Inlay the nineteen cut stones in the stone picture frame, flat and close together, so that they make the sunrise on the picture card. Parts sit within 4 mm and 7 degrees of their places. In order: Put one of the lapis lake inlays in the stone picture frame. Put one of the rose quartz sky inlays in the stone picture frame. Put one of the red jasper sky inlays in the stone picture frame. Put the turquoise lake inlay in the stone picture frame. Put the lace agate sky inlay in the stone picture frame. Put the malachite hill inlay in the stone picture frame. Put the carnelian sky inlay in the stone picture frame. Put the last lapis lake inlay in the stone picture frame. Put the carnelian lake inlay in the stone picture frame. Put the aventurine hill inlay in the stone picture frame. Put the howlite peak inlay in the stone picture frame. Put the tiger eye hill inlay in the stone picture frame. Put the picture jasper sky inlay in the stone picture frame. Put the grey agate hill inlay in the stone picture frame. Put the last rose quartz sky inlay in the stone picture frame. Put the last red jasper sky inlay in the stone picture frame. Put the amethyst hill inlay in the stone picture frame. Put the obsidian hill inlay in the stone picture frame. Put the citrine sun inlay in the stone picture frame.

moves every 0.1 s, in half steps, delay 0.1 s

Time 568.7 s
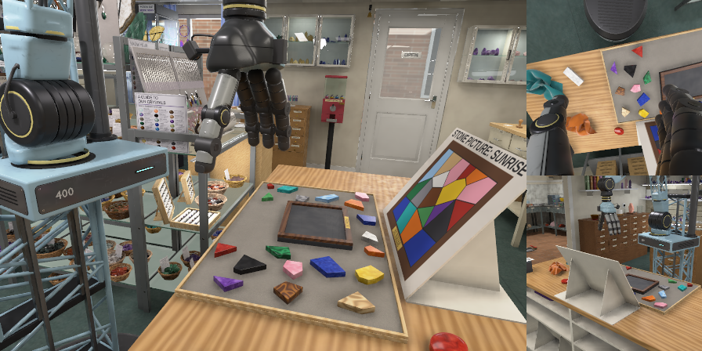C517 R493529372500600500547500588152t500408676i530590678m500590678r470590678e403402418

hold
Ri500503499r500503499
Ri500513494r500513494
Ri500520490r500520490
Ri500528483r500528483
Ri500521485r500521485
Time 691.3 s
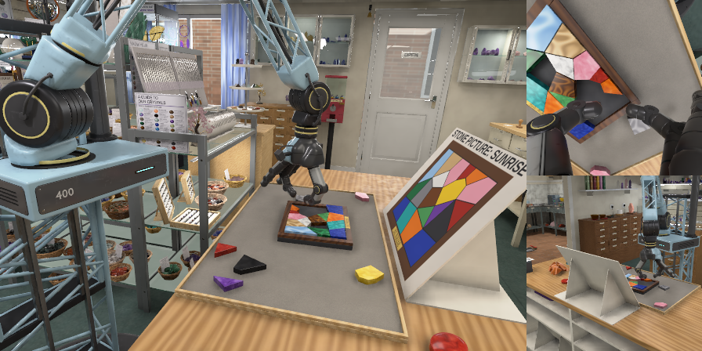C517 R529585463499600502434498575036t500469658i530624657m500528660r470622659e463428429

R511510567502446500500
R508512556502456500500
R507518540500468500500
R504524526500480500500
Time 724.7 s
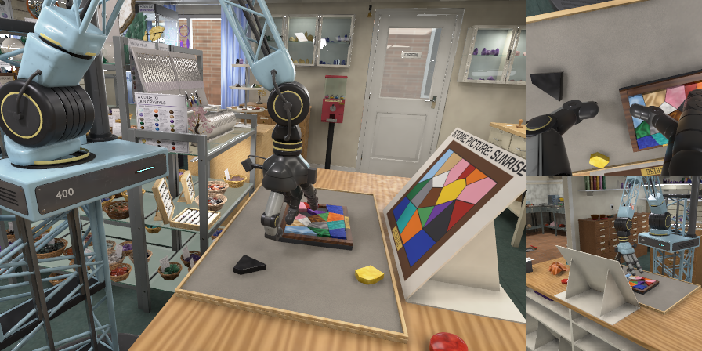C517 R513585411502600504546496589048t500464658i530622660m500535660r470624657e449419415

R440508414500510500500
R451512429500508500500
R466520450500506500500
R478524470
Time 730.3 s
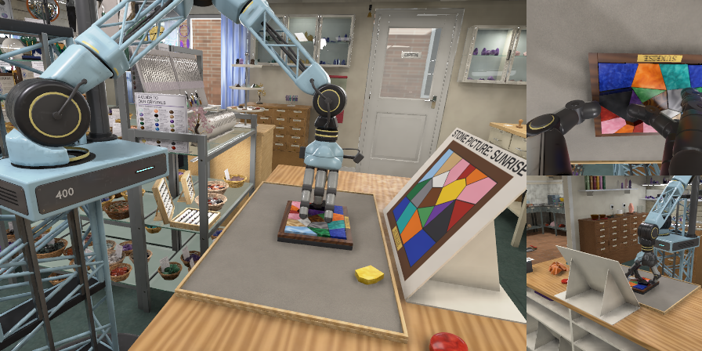C517 R541587458497600496478495403039t500467658i530613666m500530660r470613666e458443486

R500508500
R500504498
R500502498
hold
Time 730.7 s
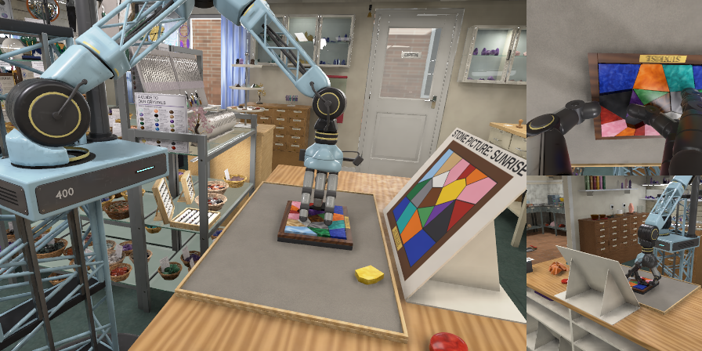C517 R541588458497600496478495403039t500467658i530613666m500530660r470613666e459444486

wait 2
Rt500501500m500499500
Rt500501500m500499500
Rt500499500m500501500
hold
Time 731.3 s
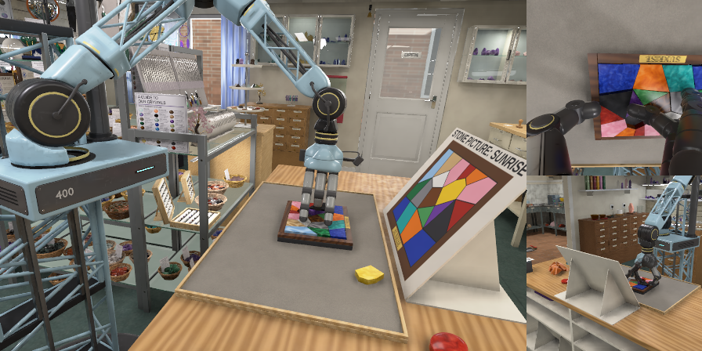C517 R541589458497600496478495403040t500467658i530613666m500530661r470613666e459444486

Rt500498500i500501499m500502500r500501500
Rt500497500i500506496m500503500r500506496
Ri500508493r500508494
Ri500508493r500508494
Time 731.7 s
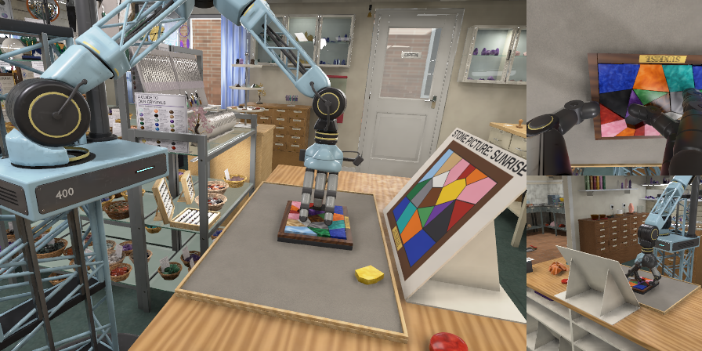C517 R541588458497600496478495403044t500465658i530617664m500533661r470617664e459444486

Ri500506495m500501499r500506495
Rr500503497
Rr500502498
hold
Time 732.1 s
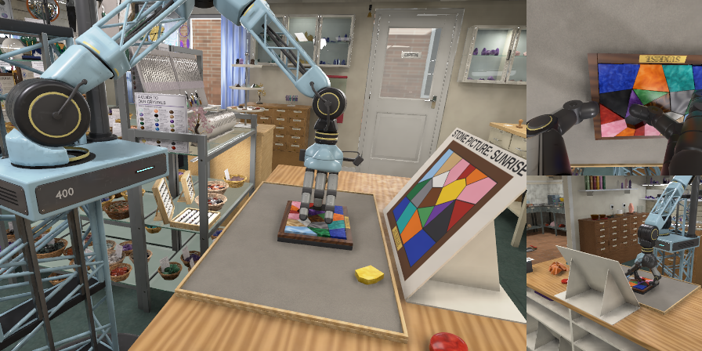C517 R541588458497600496478495403046t500464658i530624657m500534660r470622659e459444486

Rr500504496
Ri500500499
hold
R500496498t500502500i500501499m500497500r500503497
R500488494t500500501i500501500m500498500r500502498
R502484478500496500500t500501500i500497503m500498499r500500499
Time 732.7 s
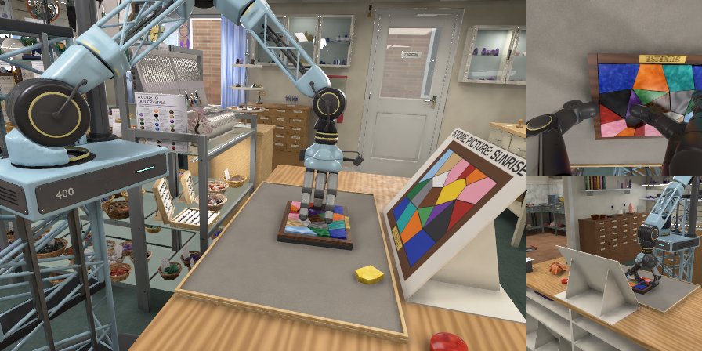C517 R542588458497600496478495403046t500464658i530624657m500533660r470622660e459444486

R507486455500488500500i500500501m500499500r500504497
R511490431500482500500t500499500i500499500m500499500r500504496e517492465
R516494411500478500500t500501499i500497503m500496500r500503497e527492452
R517496399502476500500t500502499i500500499m500500501r500504496e532492440
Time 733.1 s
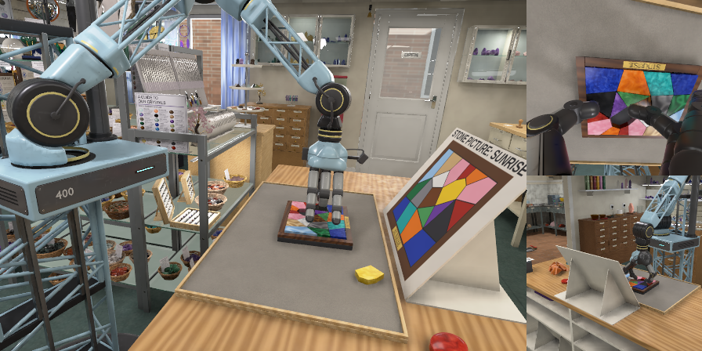C517 R543585449497600495486495401043t500465658i530624657m500531660r470620661e460442481

R518498392502474498500t500504499i500501499m500499500r500503497
R518498392502474498500t500502500i500504496m500501500r500505496
R518498392500474498500
R518500390500474498500
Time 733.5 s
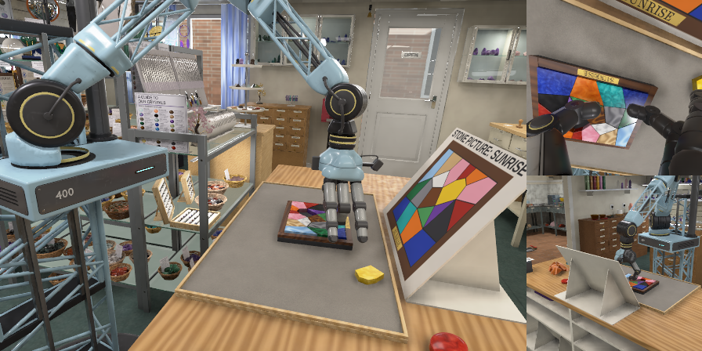C517 R546585427499600496505496400039t500467657i530623659m500530660r470619662e467440467

R516502391502474500500r500504496
R516502393502474500500
R518504394500474498500r500503497
R515506407500476498500r500505496
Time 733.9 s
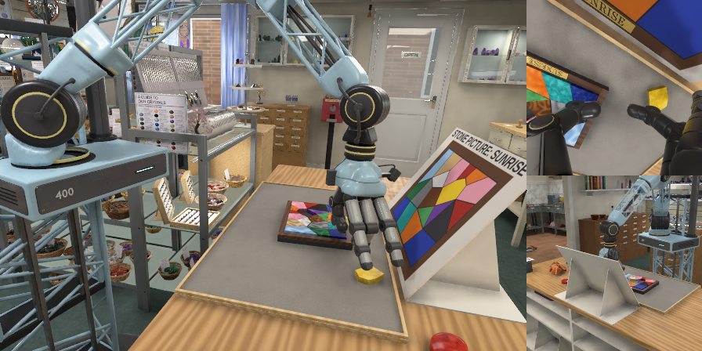C517 R550585404500600497525497403040t500467658i530624657m500530660r470622660e474441450

R512510419502480498500e524514446
R510516439502486498500r500503497e521516460
R507522459500492500500e518516471
R503520480498496500500
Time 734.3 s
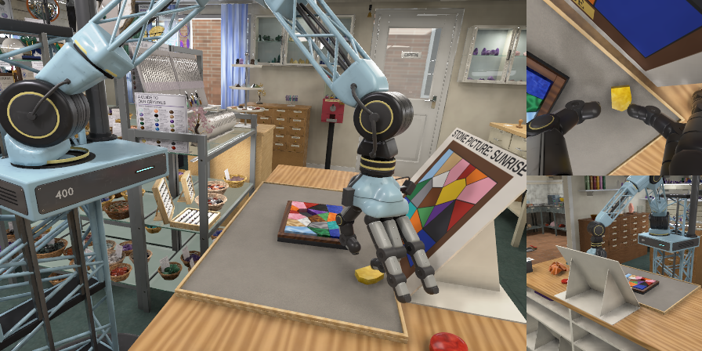C517 R553588386501600498539498408040t500467658i530625657m500530660r470625656e479444438

R499516492
R500508500
hold
hold
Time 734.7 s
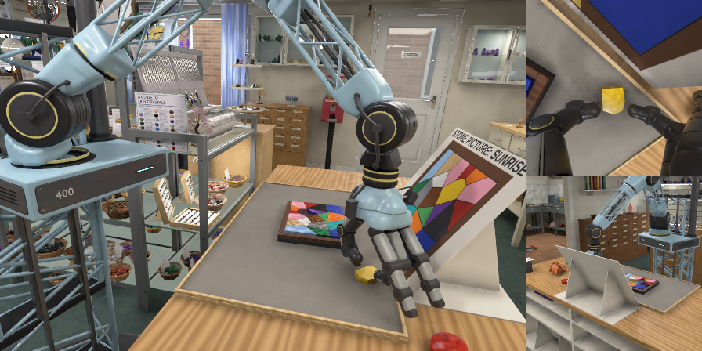C517 R553591384501600497541497409040t500467658i530625657m500530660r470625656e481446436

hold
R498506500t500502500m500499500
R500512500t500505500m500495500
R500510500t500505500m500492500
Rt500504500m500495500
